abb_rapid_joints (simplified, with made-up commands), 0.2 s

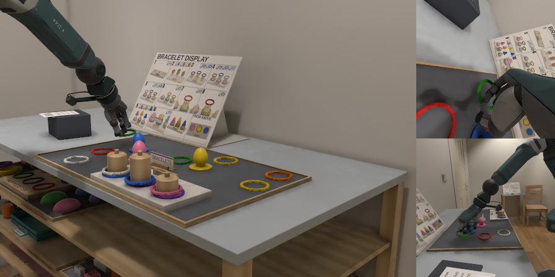R joints -57 31 100 10 -25, 397 522 838, 27 -6 -96, 22 98 0, 0, tips 18 36 106, 19 54 108, 6 43 68. Torso joints 488. Base. Camera 551 -781 1135, 7 97 -23, 100 -7 0
MoveAbsJ [-57.2,30.8,99.7,9.6,-25.4], v10, fine, tool0;
g_MoveTo 0.0;
Set_thumb [17.9,36.1,106.2];
Set_index [19.1,53.5,107.6];
Set_middle [6.5,43.4,68.0];
Set_torso [488.5];
Set_base [0.0,0.0,0.0];

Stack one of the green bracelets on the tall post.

MoveAbsJ [-55.5,26.0,103.0,11.6,-25.6], v200, fine, tool0;
Set_thumb [17.9,37.4,105.6];
Set_index [19.4,51.9,106.5];
Set_middle [6.4,43.4,68.5];
